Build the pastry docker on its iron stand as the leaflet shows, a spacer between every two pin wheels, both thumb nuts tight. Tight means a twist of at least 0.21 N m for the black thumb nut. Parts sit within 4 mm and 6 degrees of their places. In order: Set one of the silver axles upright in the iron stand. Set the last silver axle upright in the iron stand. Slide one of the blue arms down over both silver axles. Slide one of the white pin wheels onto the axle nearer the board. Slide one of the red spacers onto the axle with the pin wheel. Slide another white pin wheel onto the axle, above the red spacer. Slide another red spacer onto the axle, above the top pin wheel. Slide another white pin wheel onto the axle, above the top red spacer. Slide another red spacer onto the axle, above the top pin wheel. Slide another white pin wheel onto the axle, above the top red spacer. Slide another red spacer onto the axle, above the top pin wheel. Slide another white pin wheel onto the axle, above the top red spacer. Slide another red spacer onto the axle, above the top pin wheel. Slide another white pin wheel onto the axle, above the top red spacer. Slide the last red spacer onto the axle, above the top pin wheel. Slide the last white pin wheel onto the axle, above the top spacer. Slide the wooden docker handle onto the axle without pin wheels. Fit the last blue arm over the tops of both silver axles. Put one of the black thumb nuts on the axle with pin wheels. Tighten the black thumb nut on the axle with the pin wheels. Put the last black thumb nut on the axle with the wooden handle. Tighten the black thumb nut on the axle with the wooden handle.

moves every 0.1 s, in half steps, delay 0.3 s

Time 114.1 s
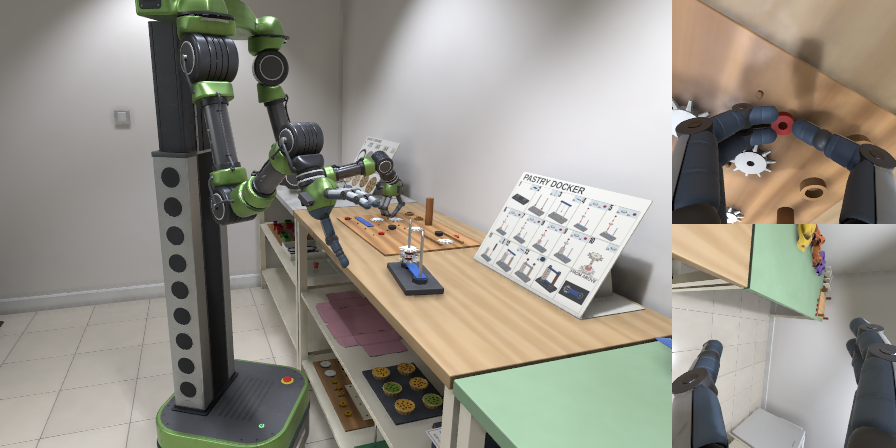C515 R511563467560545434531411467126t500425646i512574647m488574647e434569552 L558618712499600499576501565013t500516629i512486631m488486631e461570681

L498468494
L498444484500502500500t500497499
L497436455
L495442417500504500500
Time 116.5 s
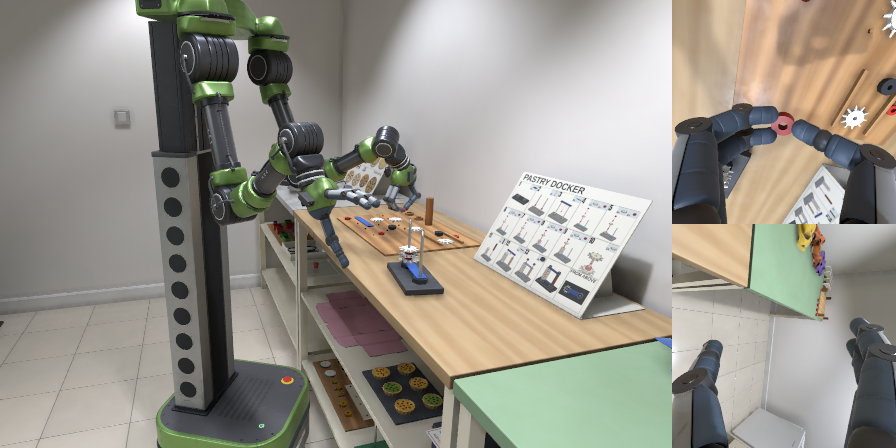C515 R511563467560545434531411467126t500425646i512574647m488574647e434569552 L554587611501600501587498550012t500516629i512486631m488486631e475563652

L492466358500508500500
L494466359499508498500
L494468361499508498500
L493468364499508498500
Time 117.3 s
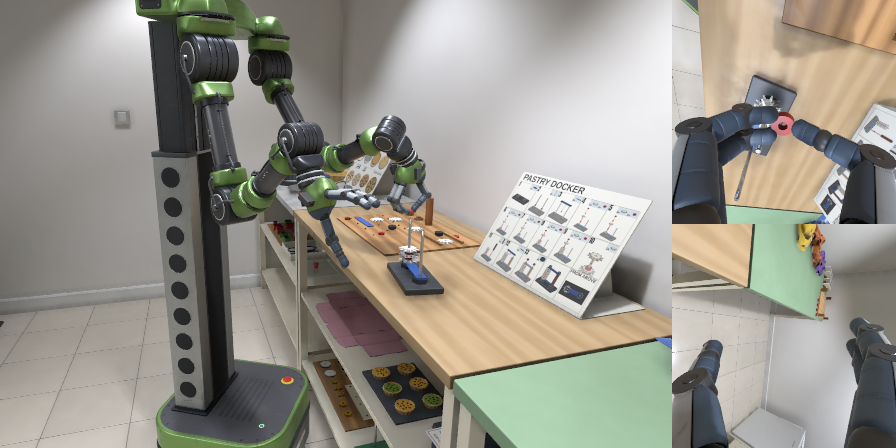C515 R511563467560545434531411467126t500425646i512574647m488574647e434569552 L553578565502600502591497542012t500516629i512486631m488486631e484545625

Lm500503498
hold
hold
hold
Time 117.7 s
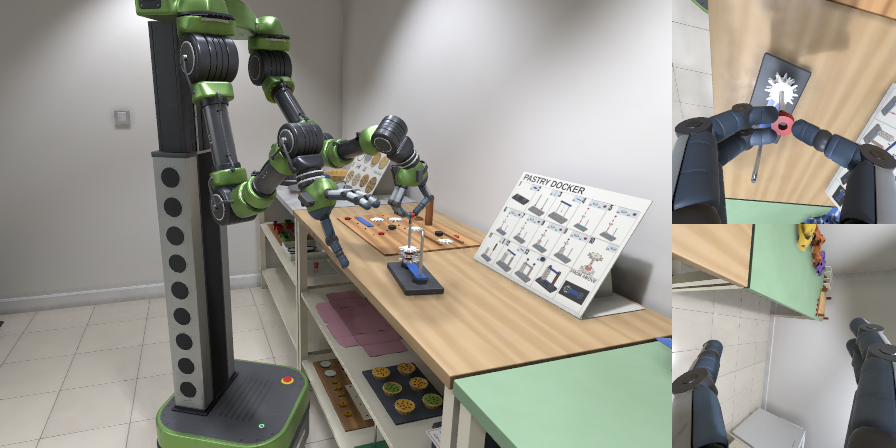C515 R511563467560545434531411467126t500425646i512574647m488574647e434569552 L552579559503600502591497541012t500516629i512486631m488486631e484540620

hold
L498502504
L498506504
L498510504
L498510504
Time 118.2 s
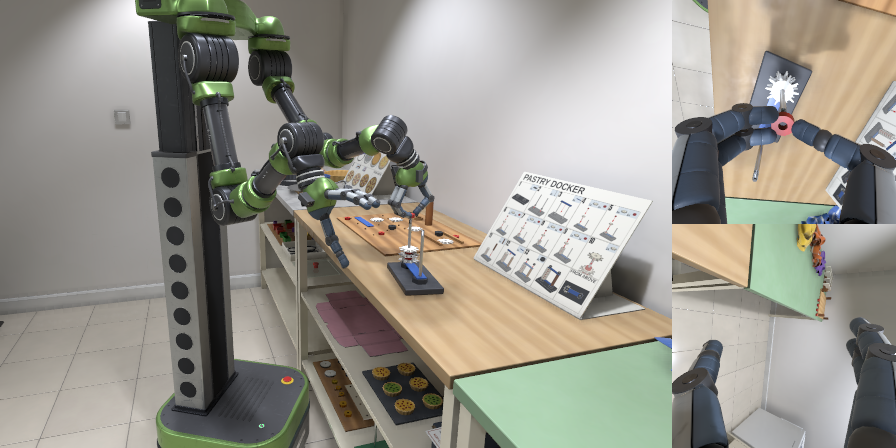C515 R511563467560545434531411467126t500425646i512574647m488574647e434569552 L552579559503600501591497541012t500516629i512487631m488486631e484540620

L497510502
L497510502
L497510502
L496510501
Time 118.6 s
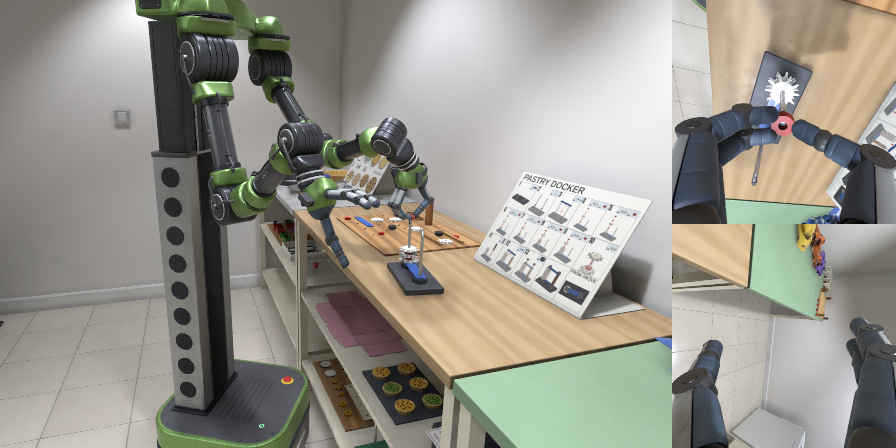C515 R511563467560545434531411467126t500425646i512574647m488574647e434569552 L552581559503600501591497541012t500516629i512487631m488486631e484541620

L496512501
L496512501
L497512502
L497512502
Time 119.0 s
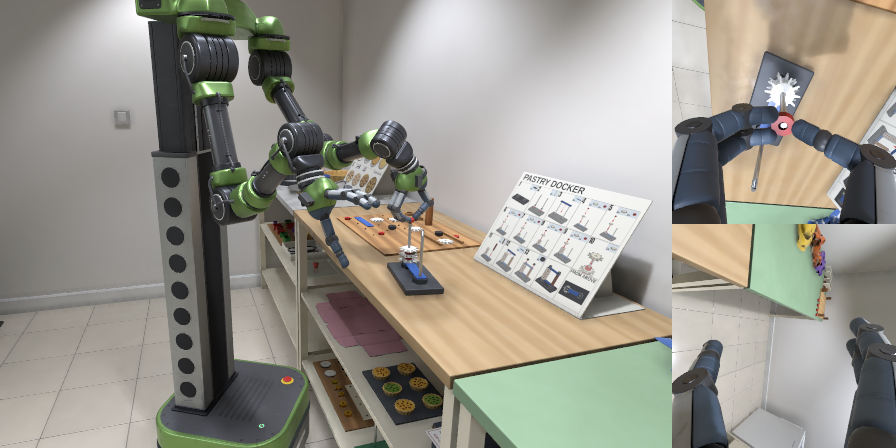C515 R511563467560545434531411467126t500425646i512574647m488574647e434569552 L552582559503600501591497541012t500516629i512487631m488486631e484541620

hold
hold
hold
hold
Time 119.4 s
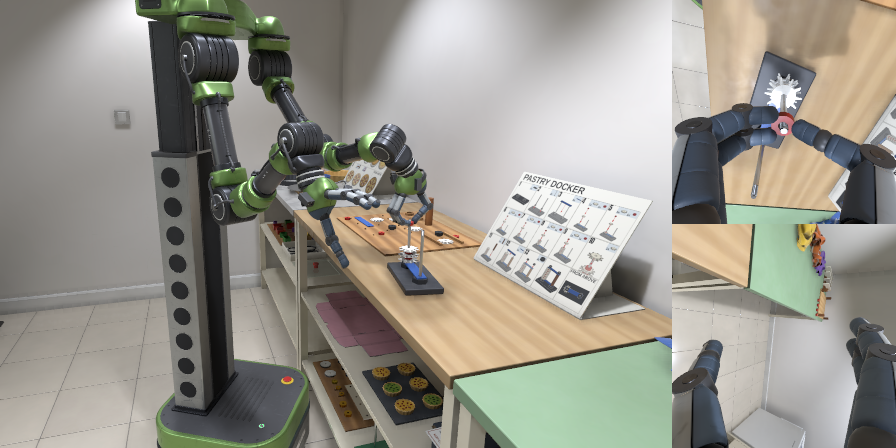C515 R511563467560545434531411467126t500425646i512574647m488574647e434569552 L552584559503600501591497541012t500516629i512487631m488486631e484541621

hold
hold
L499498506
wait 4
L501518504494498509500
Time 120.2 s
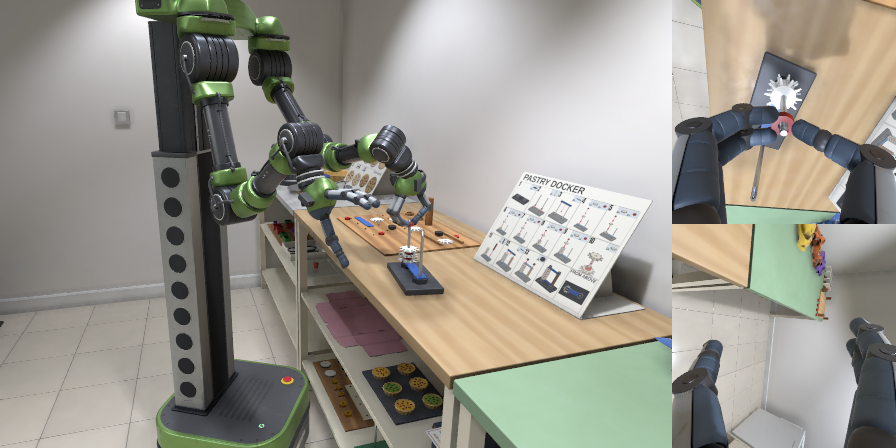C515 R511563467560545434531411467126t500425646i512574647m488574647e434569552 L552585559503600501591497541012t500516629i512487631m488486631e483542621

L504538505492498516500
L504560505492500516500
L501572504495500511500
L500570503
L498560504
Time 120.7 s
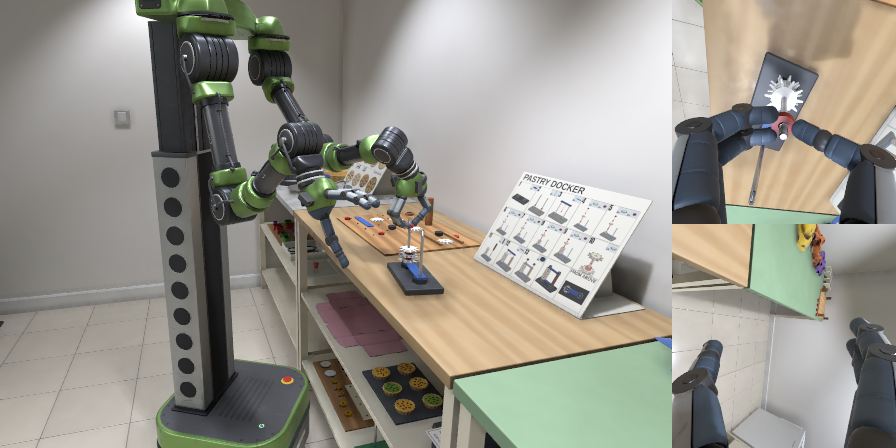C515 R511563467560545434531411467126t500425646i512574647m488574647e434569552 L552589559497600498591503542012t500516629i512487631m488486631e485541622

L497540502
hold
hold
hold
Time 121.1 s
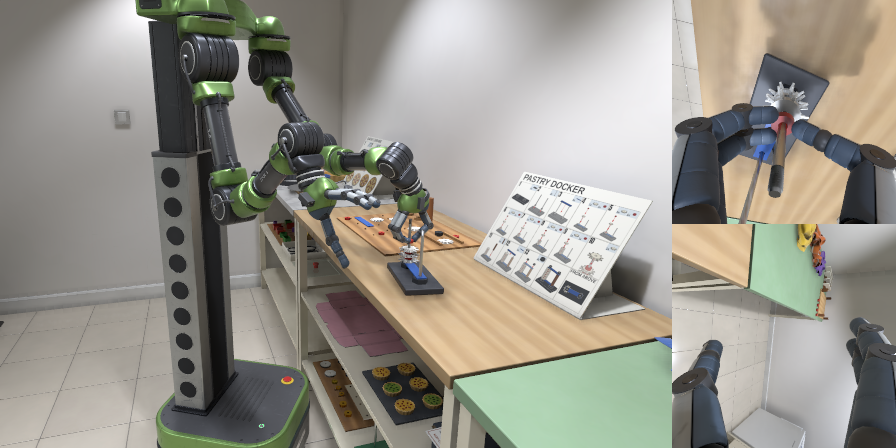C515 R511563467560545434531411467126t500425646i512574647m488574647e434569552 L552599559495600498591506542012t500516629i512487631m488486631e486541622

hold
L500498503t500499500i500501500m500502499
L500492503t500500501i500501500m500501500
L500472503t500502500i500498500m500498500
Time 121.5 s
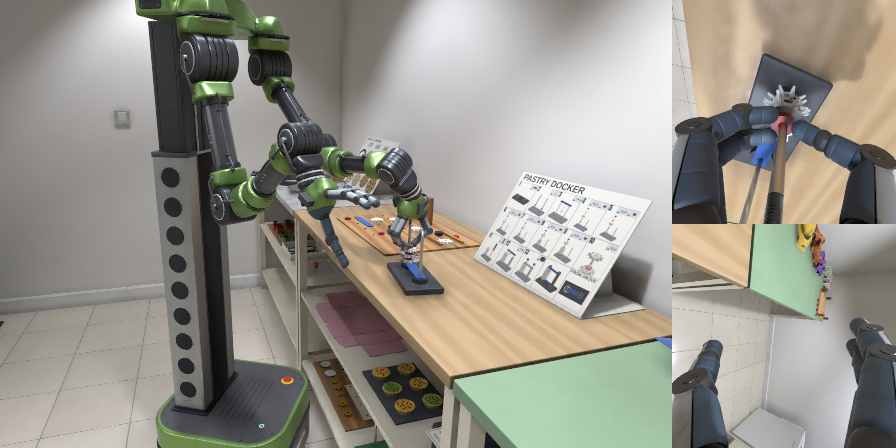C515 R511563467560545434531411467126t500425646i512574647m488574647e434569552 L552601559495600498591505541012t500516628i512487631m488486631e486541622

L500444503t500503500i500497500m500497500
L498412501t500504500i500496500m500496500
L496386505t500508500i500491500m500491500
L496378518500498500500t500515502i500484500m500484500
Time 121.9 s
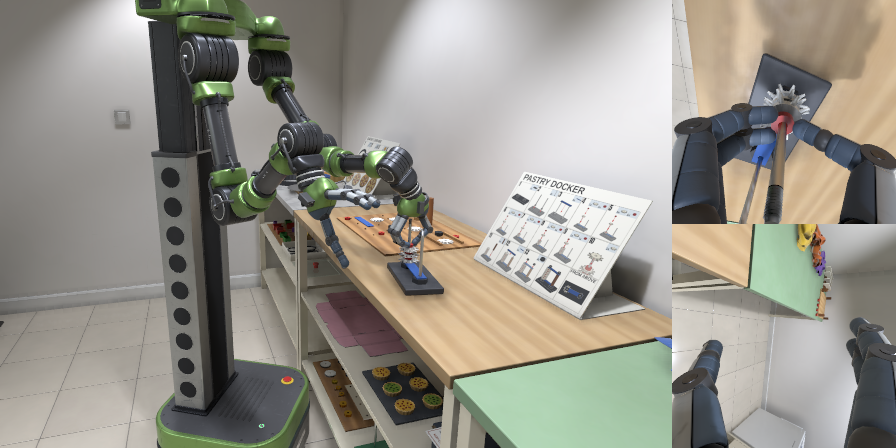C515 R511563467560545434531411467126t500425646i512574647m488574647e434569552 L552598559495600498591505541015t500518629i512485631m488485631e486541622

L495386538500496500500t500512500
L493428576502490499500
L491474610502484499500
L489512639503480500500
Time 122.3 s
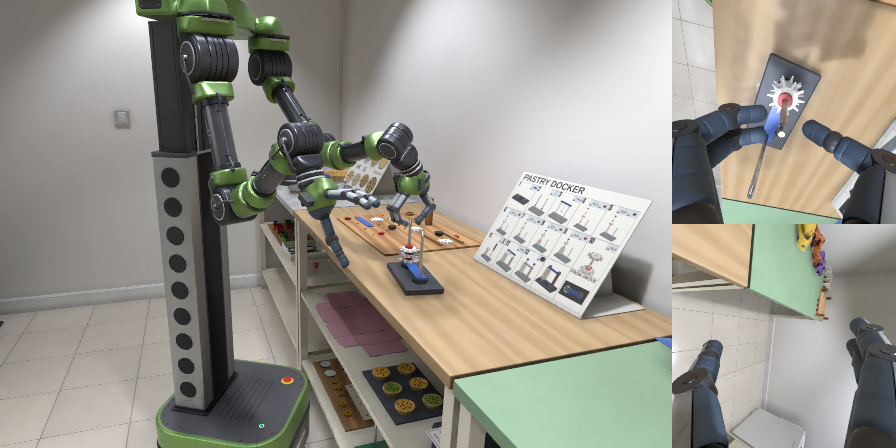C515 R511563467560545434531411467126t500425646i512574647m488574647e434569552 L552580561496600497590505542042t500531630i512471631m488471631e486541622

L489528649503480500500
L488534651503480500500
L487536650502478499500
L487534650502478499500
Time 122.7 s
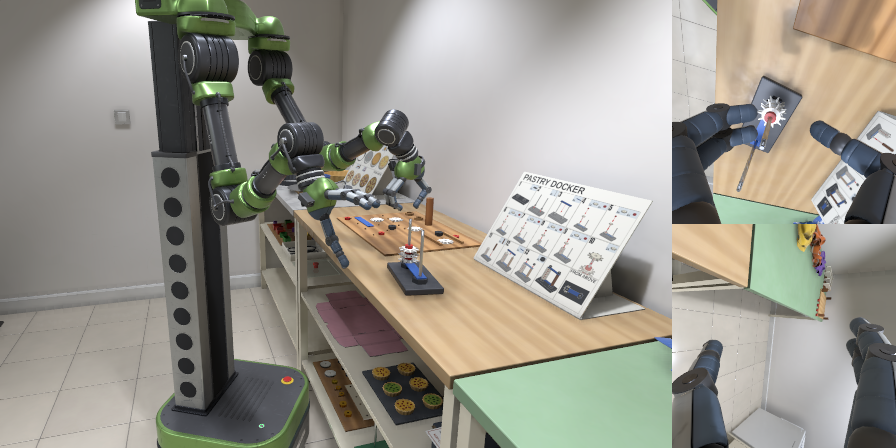C515 R511563467560545435531411467126t500425646i512574647m488574647e434569552 L551578579496600497586505550048t500533629i512468631m488468631e483551633

L487534650502478499500
L487534650503478500500
L487536650503478500500
L487536650502478499500
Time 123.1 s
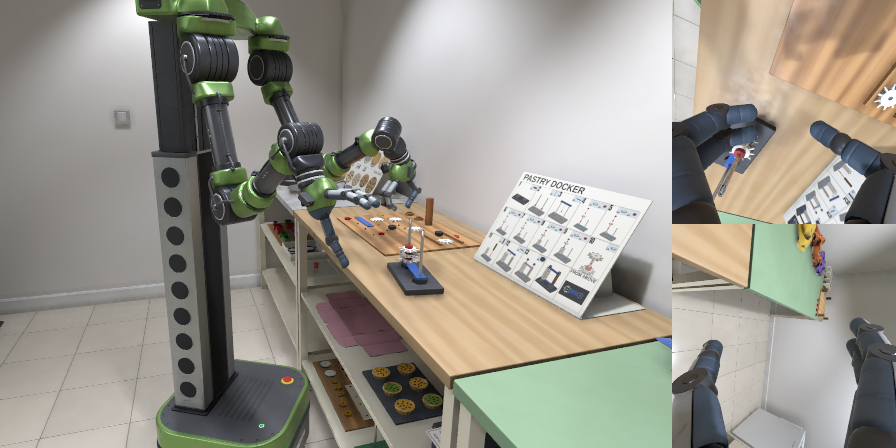C515 R511563467560545435531411467126t500425646i512574647m488574647e434569552 L549583603497600497580504560048t500533629i512468631m488468631e477560647

L487536650502480499500
L487536650503480498500
L487534650503480498500
L487534650503478498500
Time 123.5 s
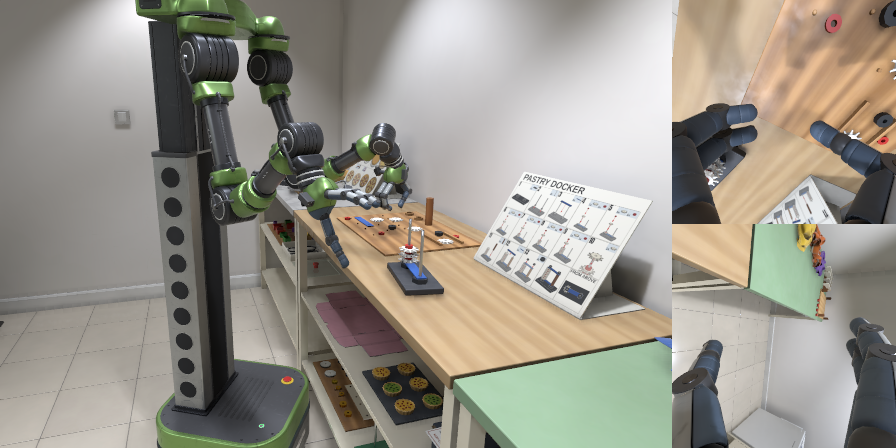C515 R511563467560545435531411467126t500425646i512574647m488574647e434569552 L547590629498600497571503570048t500533629i512468631m488468631e470566659

L487534650502478499500
L487536650502478499500
L486536648502478499500
L486536648503480498500
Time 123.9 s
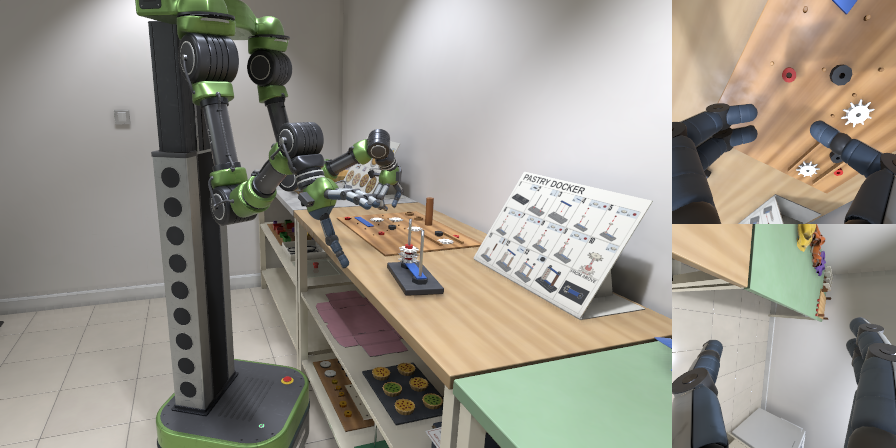C515 R511563467560545435531411467126t500425646i512574647m488574647e434569552 L546595649499600498564502577048t500533629i512468631m488468631e461570669

L486536648503480498500
L486536645503480498500
L488536637503480500500
L489536611503484500500
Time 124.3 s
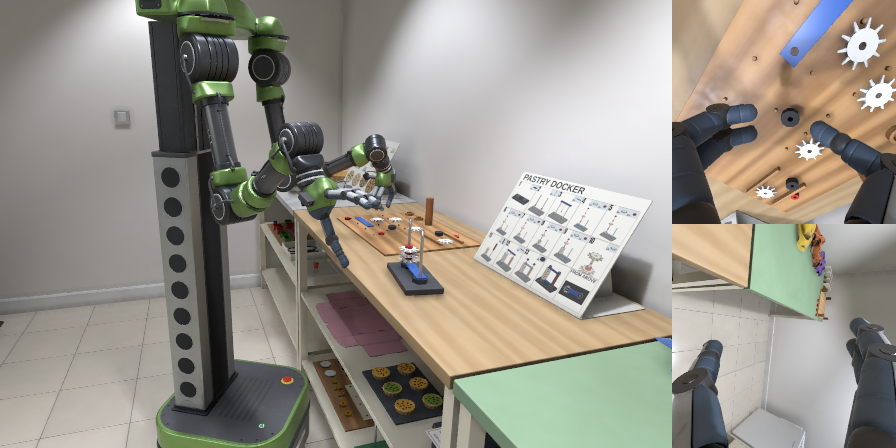C515 R511563467560545434531411467126t500425646i512574647m488574647e434569552 L544601675500600499554501584048t500533629i512468631m488468631e454571675

L492536582503488500500
L495526548
L498514524502496499500
hold
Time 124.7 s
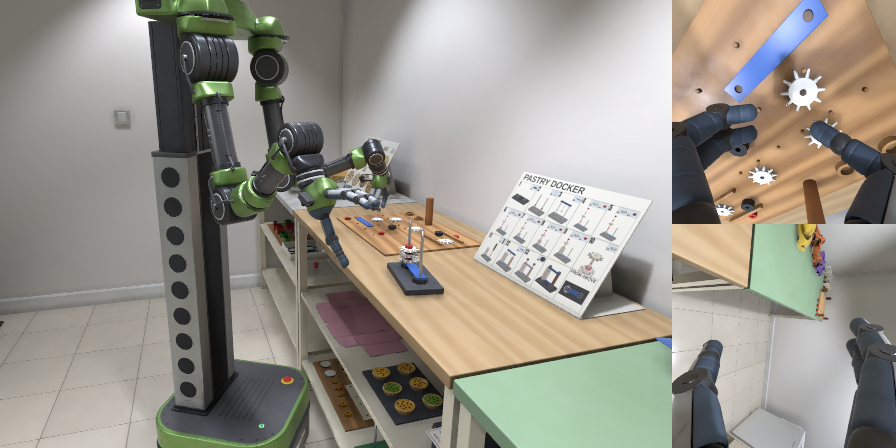C515 R511563467560545434531411467126t500425646i512574647m488574647e434569552 L543607693499600499546501589048t500533629i512468631m488468631e451572677

hold
hold
hold
hold
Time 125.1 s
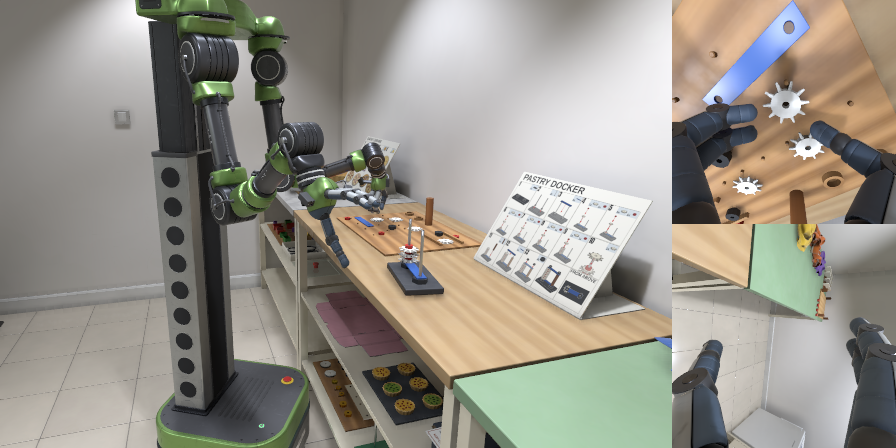C515 R511563467560545434531411467126t500425646i512574647m488574647e434569552 L543608694500600500545500589048t500533629i512468631m488468631e450572677

L499500498
hold
L499500498
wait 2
L498516501
L498530501
L498542501
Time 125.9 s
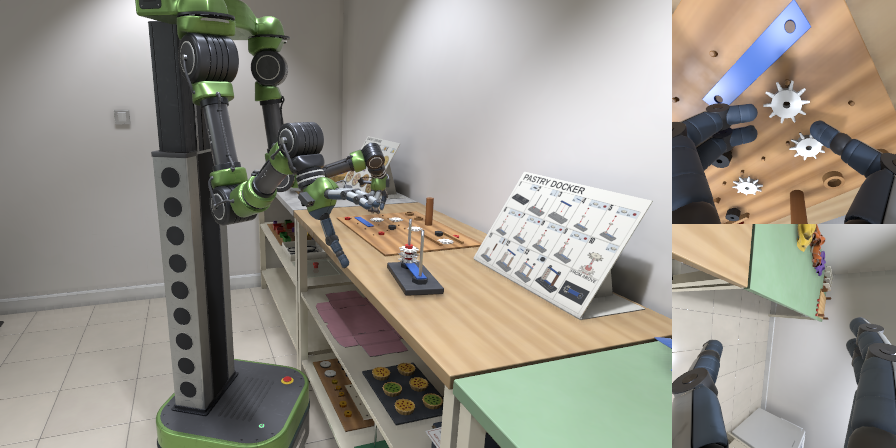C515 R511563467560545434531411467126t500425646i512574647m488574647e434569552 L543609694500600500545500589048t500533629i512468631m488468631e450572677

L498540501500498500500
L498536501
L498530501
L498522501
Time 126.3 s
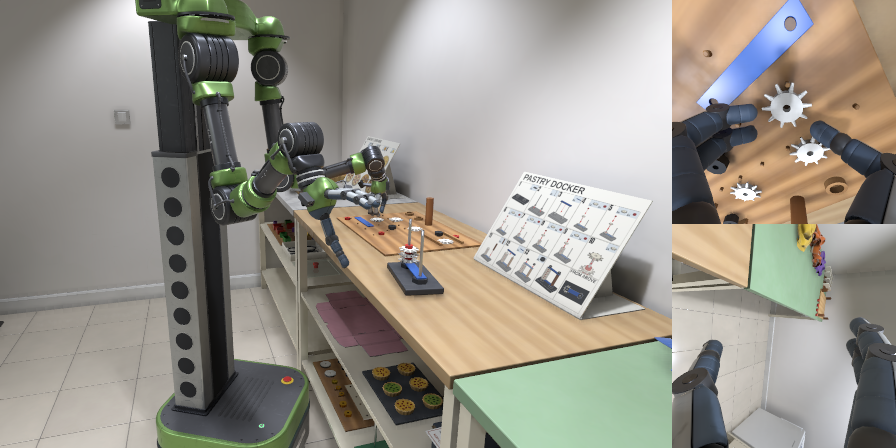C515 R511563467560545434531411467126t500425646i512574647m488574647e434569552 L543613694500600500545500589048t500533629i512468631m488468631e450572677

hold
hold
hold
Lt500496501i500504500m500504500
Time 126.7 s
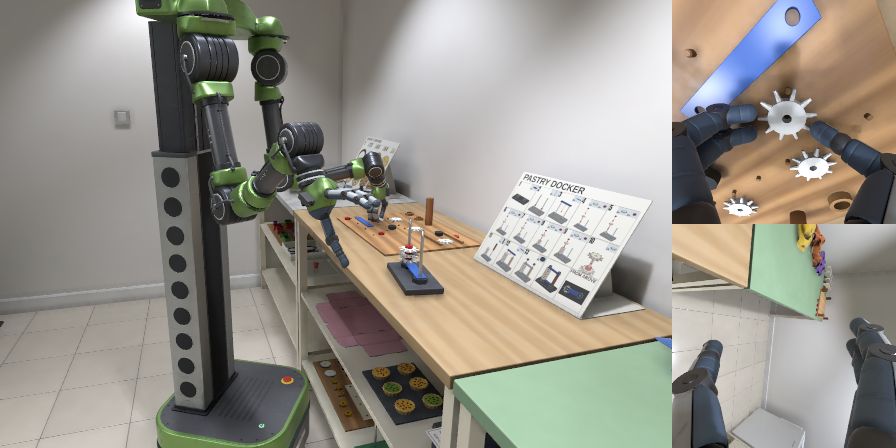C515 R511563467560545434531411467126t500425646i512574647m488574647e434569552 L543618694500600500545500590048t500533629i512468631m488468631e449572677

Lt500495501i500505500m500505500
Li500505500
Lt500495500i500505500m500505500
Lt500495500i500505500m500505500
Lt500495500i500505500m500505500
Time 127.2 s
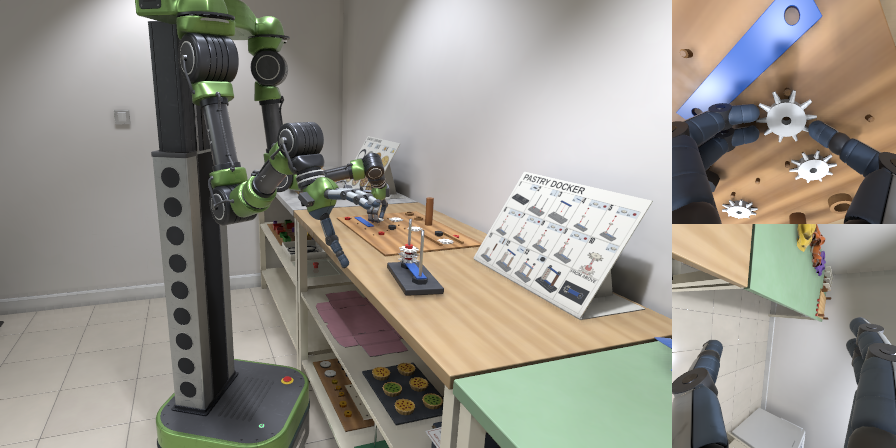C515 R511563467560545434531411467126t500425646i512574647m488574647e434569552 L543618694500600500544500590041t500530629i512471631m488471631e449572677

Lt500495500i500502500m500500499
Lt500498500i500500499
Lt500498499i500502499m500503499
Lt500497498i500504498m500505499
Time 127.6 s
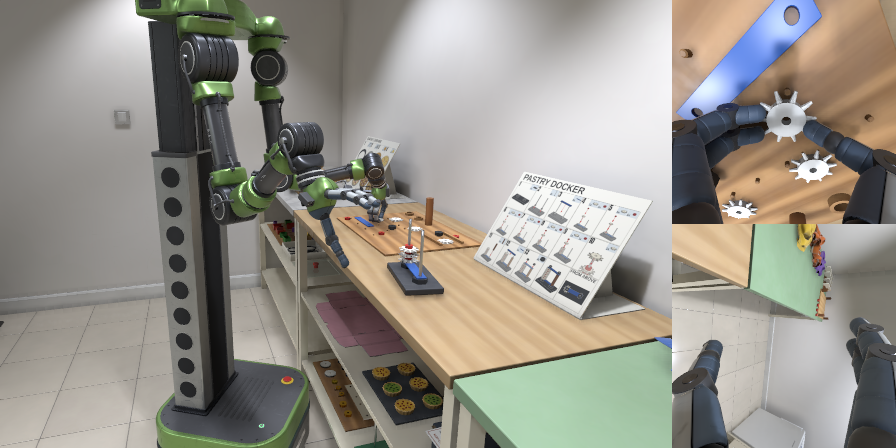C515 R511563467560545434531411467126t500425646i512574647m488574647e434569552 L543618694500600500544500590033t500526630i512476631m488475631e449572677

L497500500i500504499
L498490501
L497476500i500502500
L498454487499502498500
L501436467500506497500m500502500
